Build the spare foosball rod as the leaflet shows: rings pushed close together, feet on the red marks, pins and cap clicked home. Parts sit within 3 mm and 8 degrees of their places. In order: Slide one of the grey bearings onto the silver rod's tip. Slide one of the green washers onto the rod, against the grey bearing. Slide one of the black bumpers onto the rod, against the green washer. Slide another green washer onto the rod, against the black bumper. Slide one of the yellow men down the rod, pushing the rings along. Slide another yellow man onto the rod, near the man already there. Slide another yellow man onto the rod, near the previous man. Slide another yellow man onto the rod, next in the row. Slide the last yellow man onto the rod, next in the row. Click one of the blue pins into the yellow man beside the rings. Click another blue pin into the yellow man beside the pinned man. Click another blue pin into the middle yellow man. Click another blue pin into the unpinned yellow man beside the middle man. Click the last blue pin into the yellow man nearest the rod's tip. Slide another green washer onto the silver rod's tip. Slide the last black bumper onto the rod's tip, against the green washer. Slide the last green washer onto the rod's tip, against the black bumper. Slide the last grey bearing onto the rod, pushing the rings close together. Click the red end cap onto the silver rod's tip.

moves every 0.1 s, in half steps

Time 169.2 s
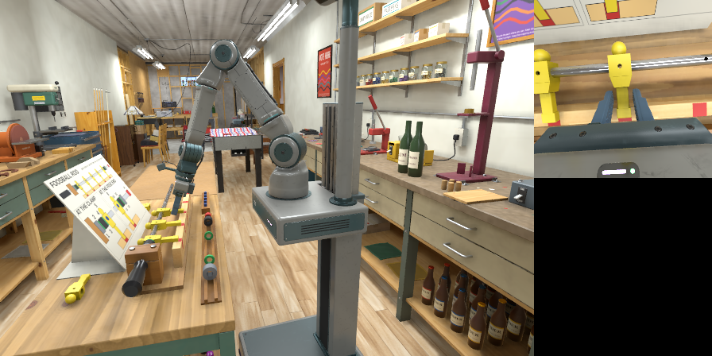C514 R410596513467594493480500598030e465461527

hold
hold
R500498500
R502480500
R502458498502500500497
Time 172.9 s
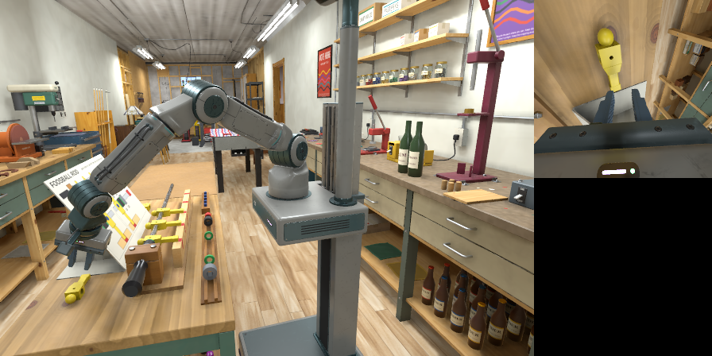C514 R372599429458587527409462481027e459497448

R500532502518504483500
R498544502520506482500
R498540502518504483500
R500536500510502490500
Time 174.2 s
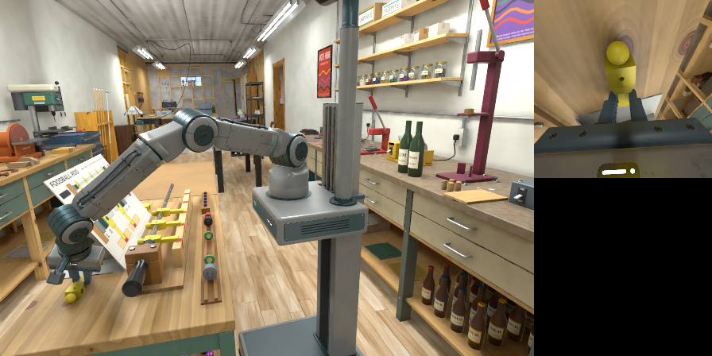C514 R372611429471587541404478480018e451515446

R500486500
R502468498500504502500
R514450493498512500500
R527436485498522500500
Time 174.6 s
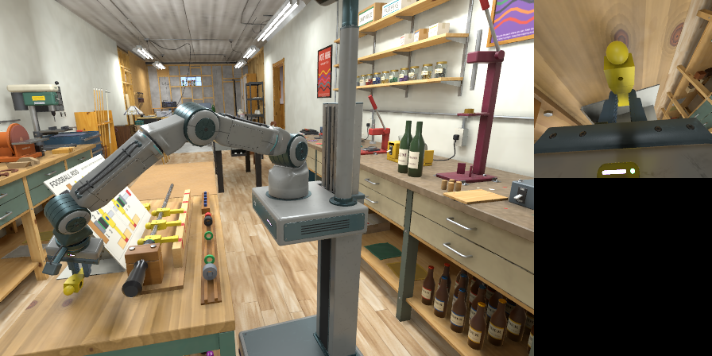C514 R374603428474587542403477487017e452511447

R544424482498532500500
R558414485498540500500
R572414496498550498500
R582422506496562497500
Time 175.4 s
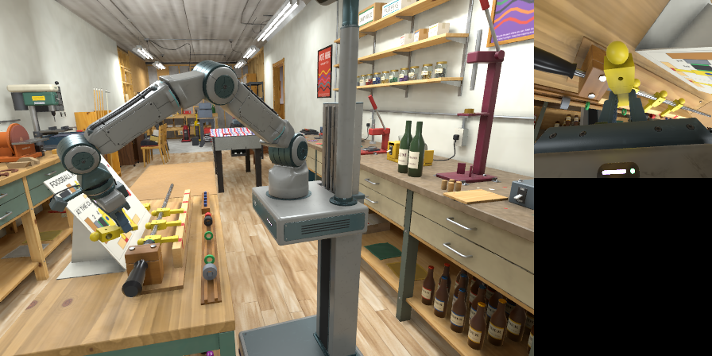C514 R406574434513591540429481567017e465486452

R547476591495558497500
R524486603498538498500
R507494609500522498500
R494500609500512498500
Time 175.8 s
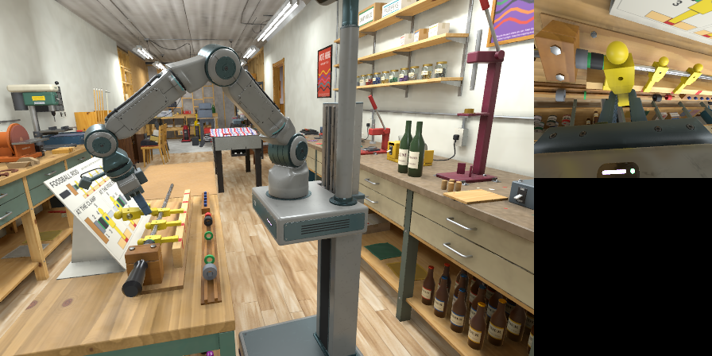C514 R411571457524591533448483584017e467474463

R488502610500508500500
R488502610500508498500
R488500610500508498500e489488536
R488502610500508498500e487492534
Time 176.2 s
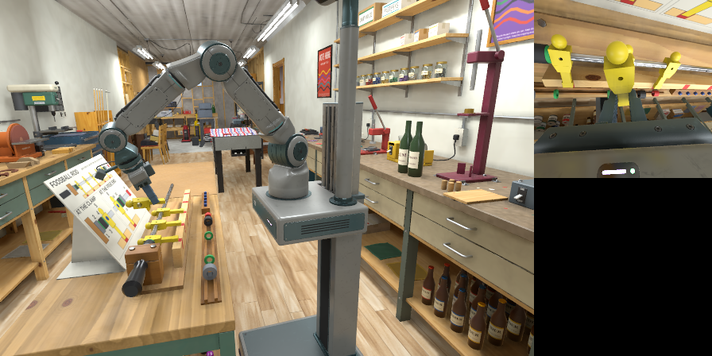C514 R408572481527591531453484587017e464470472

R489502608500508498500
R487502607500506500500
R487502607500506500500
R489502608500508498500
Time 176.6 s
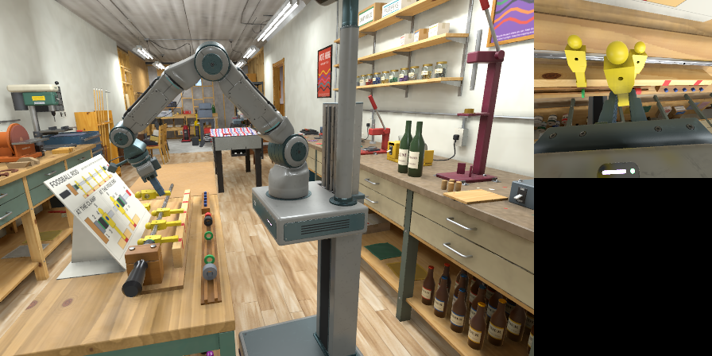C514 R405573504530591530458485589017e460469481

R489504608500508498500
R489504608500506500500
R488502610500506500500
R488502610500508498500
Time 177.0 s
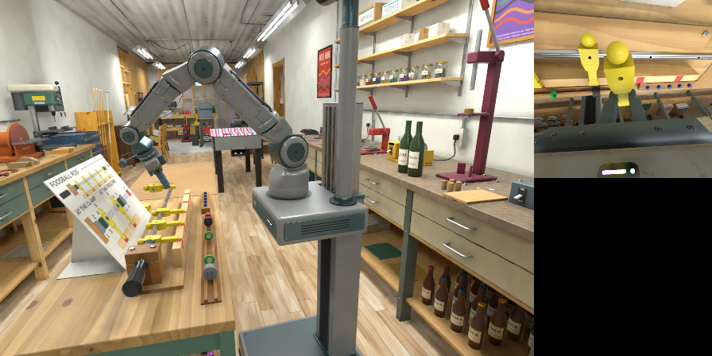C514 R403573528533590528463486592017e454470491

R489502608500508498500e469520543
R489502608500506498500e469520543
R489502608500506500500e468522549
R489504608500508500500
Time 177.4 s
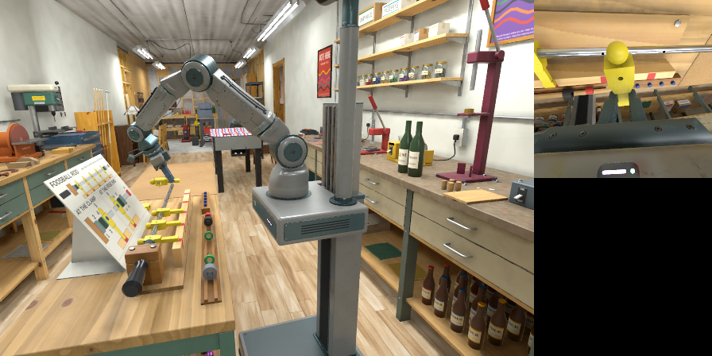C514 R400574551535590525468486594017e447475501

R489504608500508500500
R489502608500506500500
R489502608500506498500
R489502608500508498500
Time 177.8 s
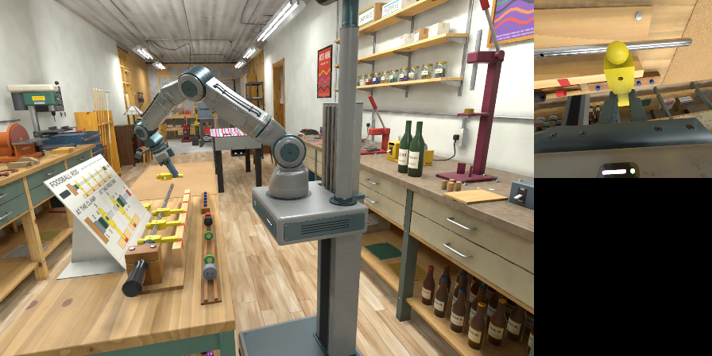C514 R397574575538590523473487595017e440482515

R487504607500508500500
R489504608500506500500
R491504608500506498500
R489508606500506498500
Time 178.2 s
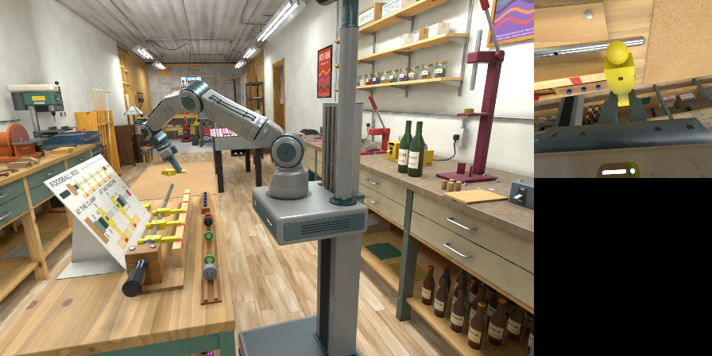C514 R395575599541589520478488597017e435493531

R488520600499506496500
R488536591499504494500
R491556564500502492500
R493568533500500490500
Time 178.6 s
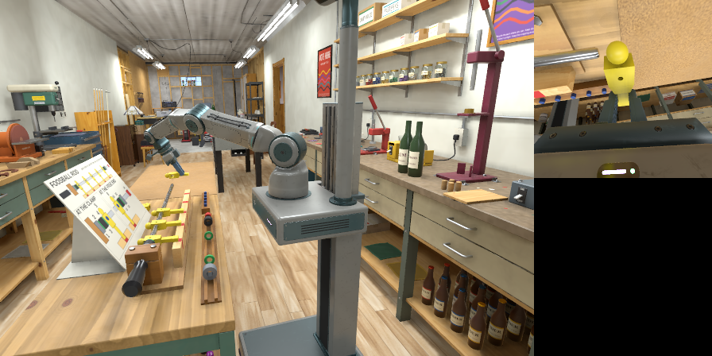C514 R392585615546587518480490598017e433513549

R495562507502498492500
R497548495501500496500
R500524492500500498500
R501508496
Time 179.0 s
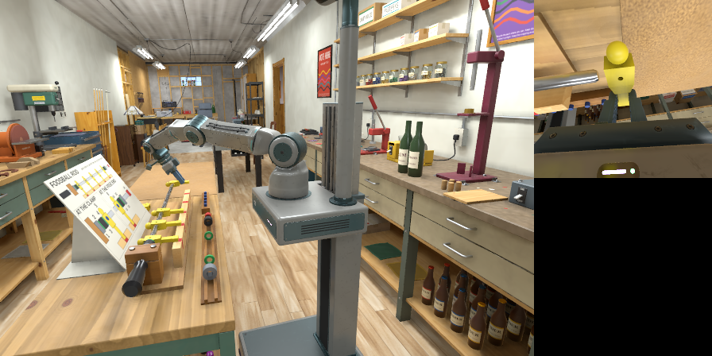C514 R392593615549585519480490597017e431524552

hold
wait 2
R501498494498500500500
R502496490495502497500
R500494488
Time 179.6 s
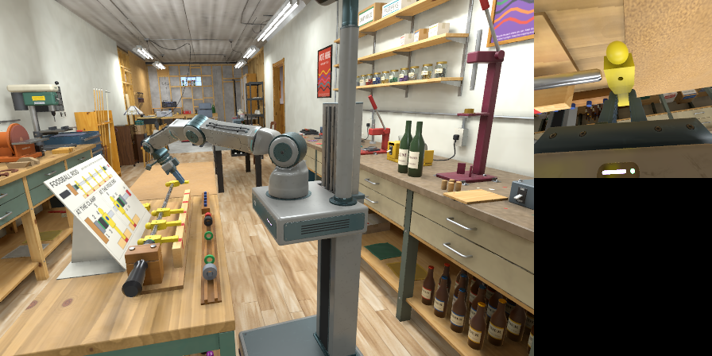C514 R392593614550585517480492598017e431524552

R502498488
R503500486
R502498488
R502500490
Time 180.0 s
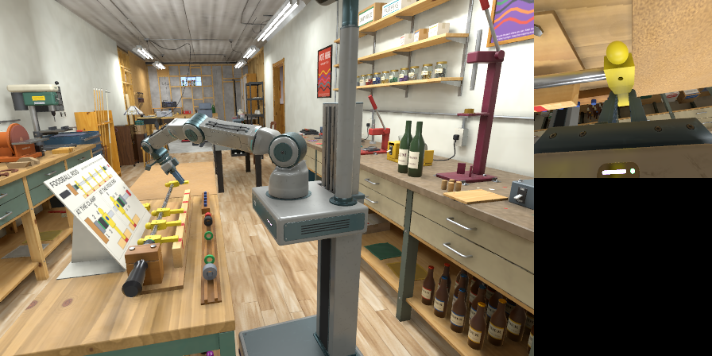C514 R392593611550585517480493598017e431522550

R502500490
R500498488
R502498488
R502500488
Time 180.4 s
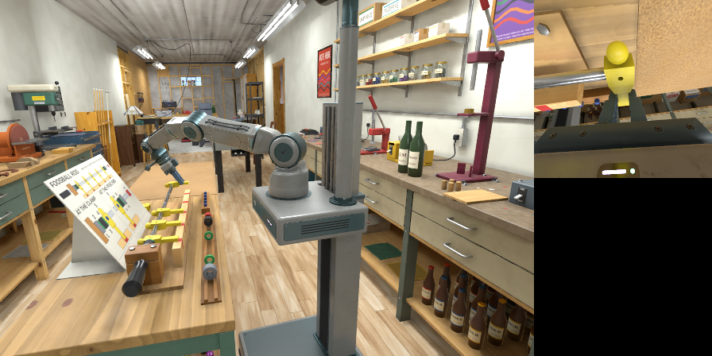C514 R393593609550585517480493598017e430519548

R502500490
R501500494
hold
hold
R500498498
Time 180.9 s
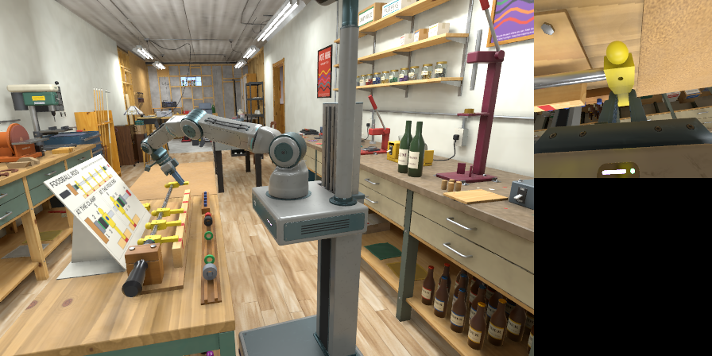C514 R393593608550585516480493598017e430518546

R502498488498500502500
R502498478e499480475
R504500470500498502500
R507498465500498502500
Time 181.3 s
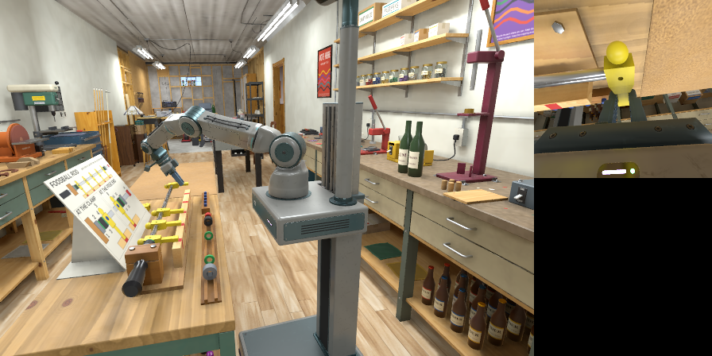C514 R394593604550585516480493598017e429514542

R510498451
R511498433500500502500
R515498415
R517498405
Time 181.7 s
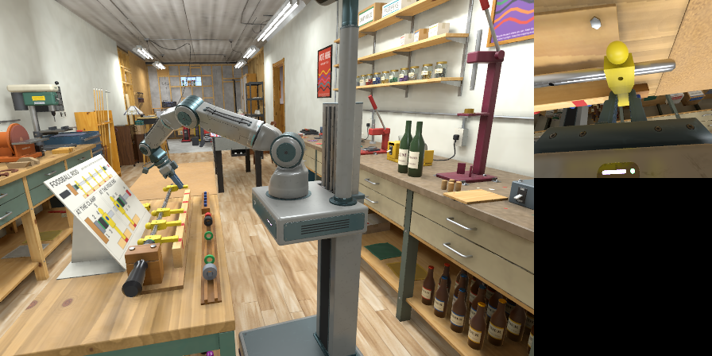C514 R396593592549586516479493598017e430504531

R518498402
R518498400
R518496400
R518496402e513468435
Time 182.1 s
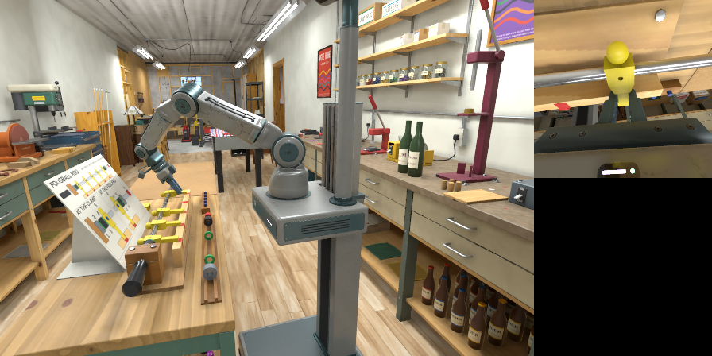C514 R401593568549586516479493598017e432494517

R515498407
R515498413
R512498431500500502500
R508498449499500504500
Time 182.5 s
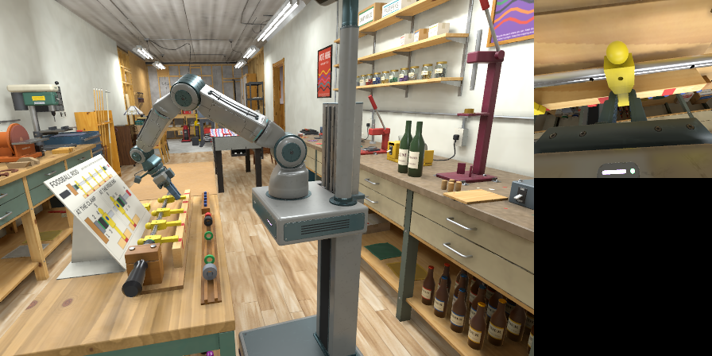C514 R404593551549586516479493598017e436489505

R506500458496500507500
R505500466498500512500
R502500480
R500498492499500504500
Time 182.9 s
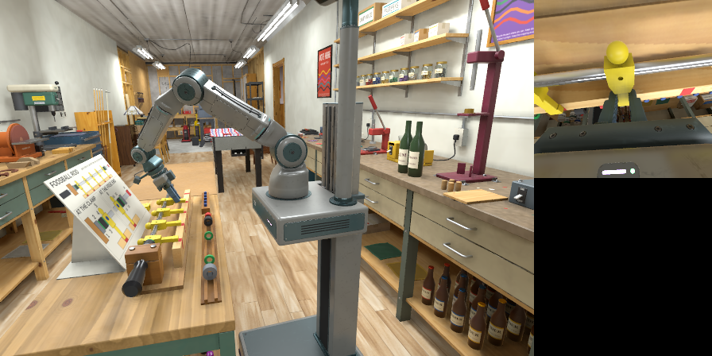C514 R406594543544589515480493598017e439485502

hold
hold
R498498502500500502513
hold
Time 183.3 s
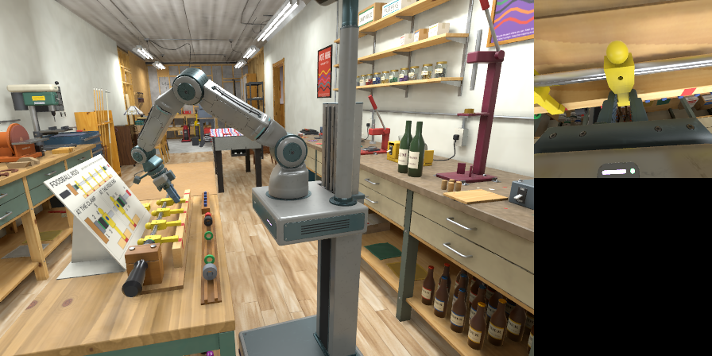C514 R406594543543589514480494598030e439485502

R500500500
hold
hold
hold
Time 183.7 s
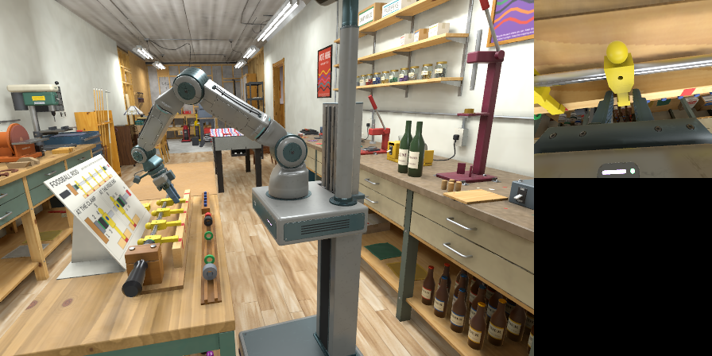C514 R406594543543589514480494598030e439484502

R500490500500506500500
R498472500498518502500
R491460502495540507500
R480462510494564511500
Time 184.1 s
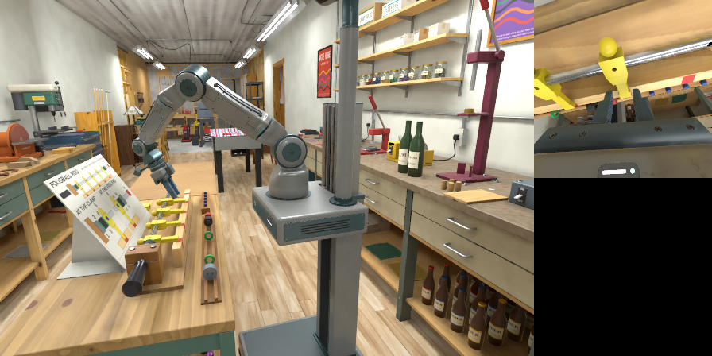C514 R404587543542591503502496600030e440482505

R468470518493578515500
R460480525495582515500e498502540
R456488528499584516500
R453494529501584516500
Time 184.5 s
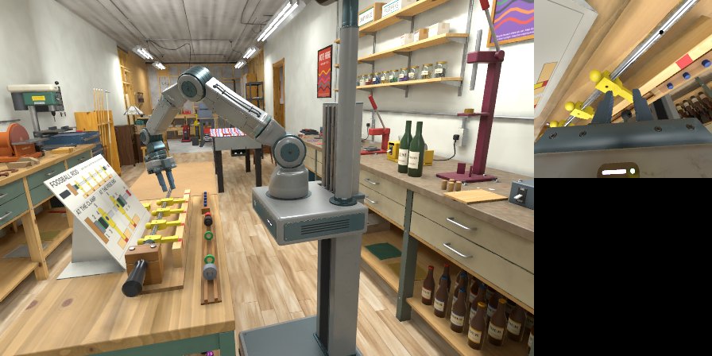C514 R395584548524595479560502580030e440482514

R453494533503584517500
R450492535505584517500
R447492532507576516500
R445494532508562512500
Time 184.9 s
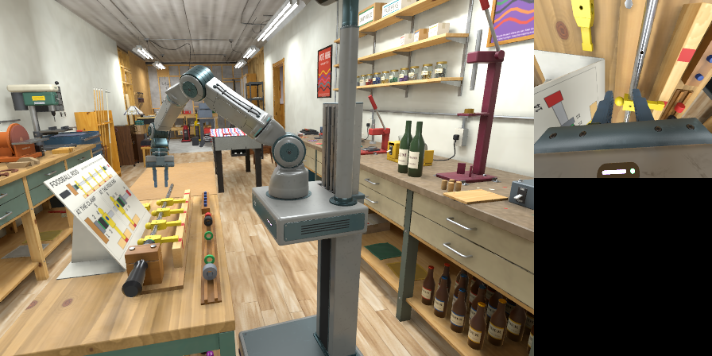C514 R384582555499597476594509533030e441482518

R434494532505542507500
R420490533
R417502526
R429522518500500500500e462570525
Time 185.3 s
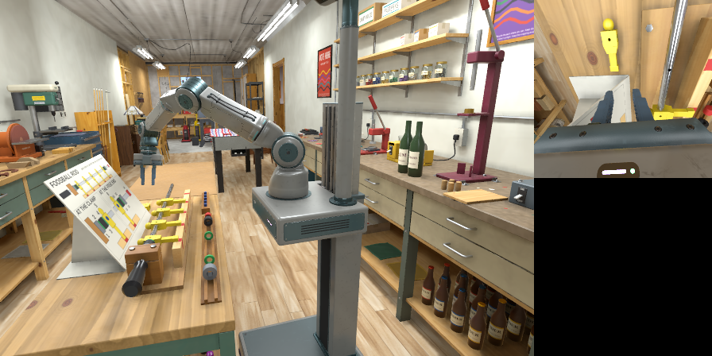C514 R367582562495597478597510520030e435491522

R447546512
R462572509
R476580505
R489568504
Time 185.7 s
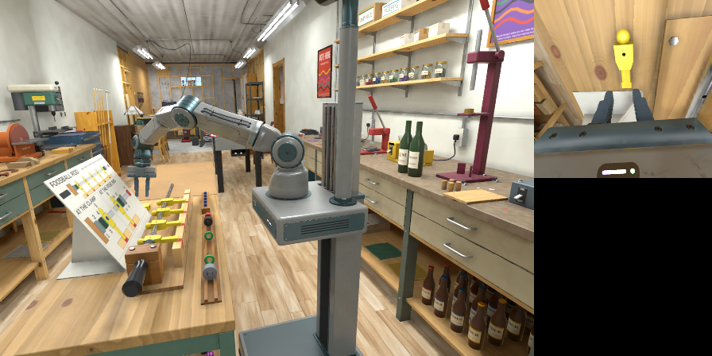C514 R360595563495597478598509520030e428506527

R498544500
hold
R500504500
hold
hold
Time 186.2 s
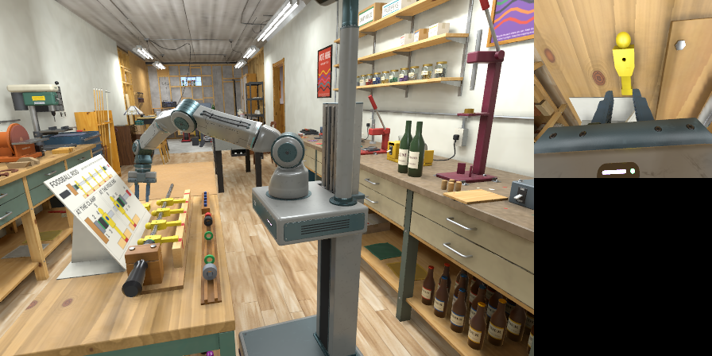C514 R360600563495597478597510520030e427509528

R502514500
R504530501
R504540501
R502540498
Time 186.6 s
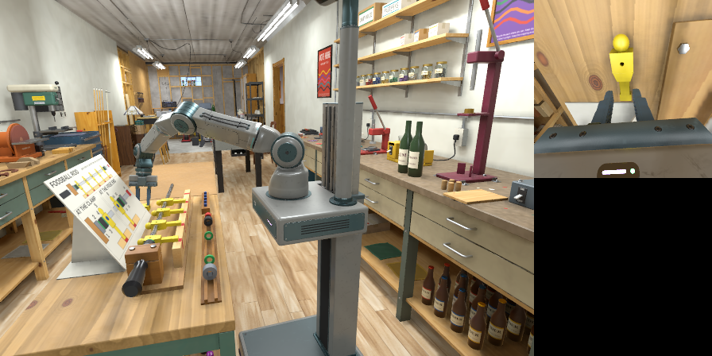C514 R360606563495597478597510520030e427512528

R502536498
R502528500
R502516502
R500504500500500502470
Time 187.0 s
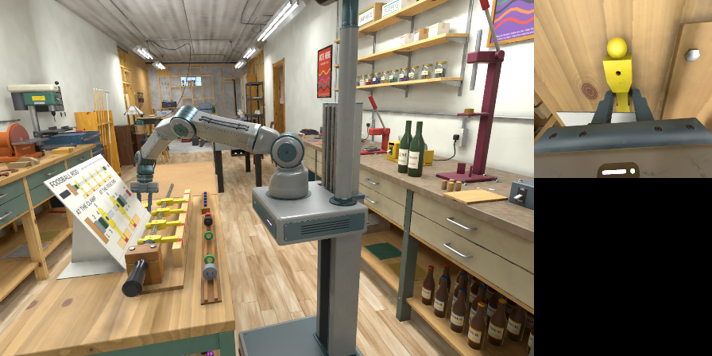C514 R361612563495597478597510520030e426515529

hold
hold
hold
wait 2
R500496500
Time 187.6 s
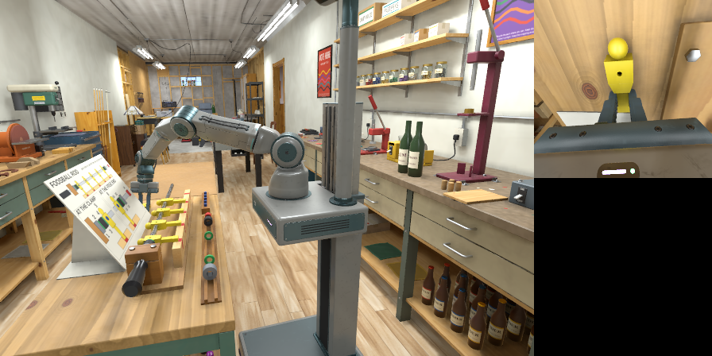C514 R361612563494597478597511520017e426514529

R500478500500498498500
R502454502500490498500
R509432514500472498500
R518418530498456498500e513476519
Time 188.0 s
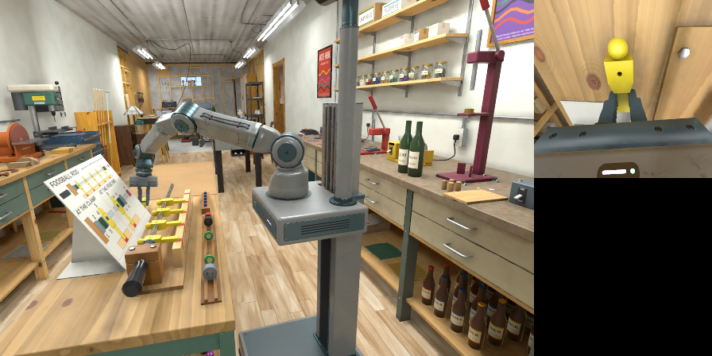C514 R361605564496597478596510526017e427510529

R529420551499448496500
R536432564499446494500
R542446578499446494500
R544458586501446496500
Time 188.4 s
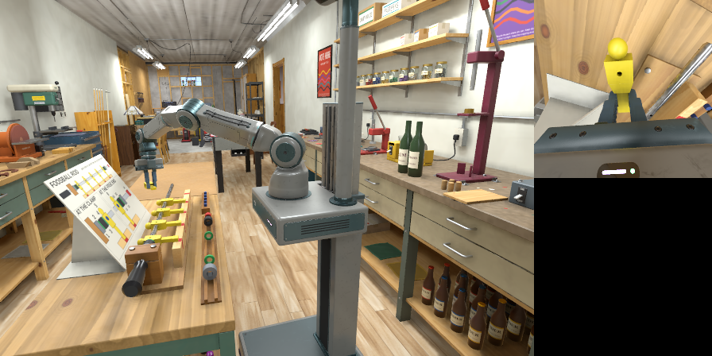C514 R369588578509597478576507565017e430509539

R545464589501446496500
R547466589501444494500
R547468593503444495500
R545470593503446496500
